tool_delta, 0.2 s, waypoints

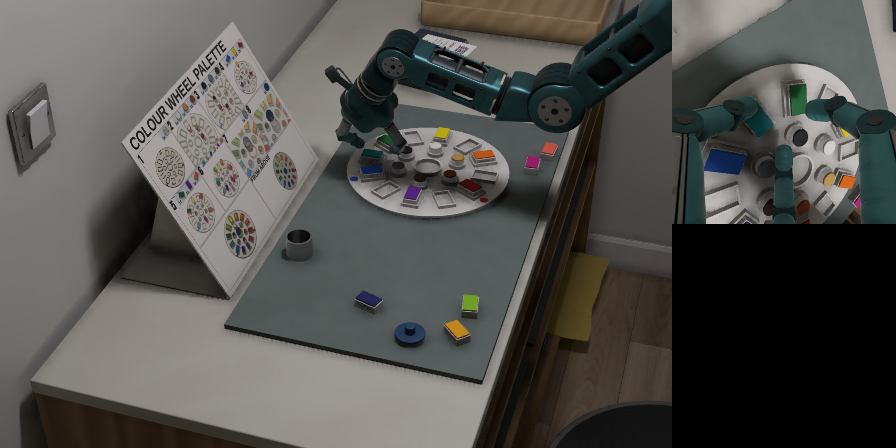R 51 1056 1736, 16 85 49, 96 -26 13, 52, tips 0 -36 152, 27 15 151, -31 18 152. Base. Camera 1121, -1 58 81, 100 3 0

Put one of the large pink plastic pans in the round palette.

R490541498500501500502t500500500i504502501m499500500 B501500500
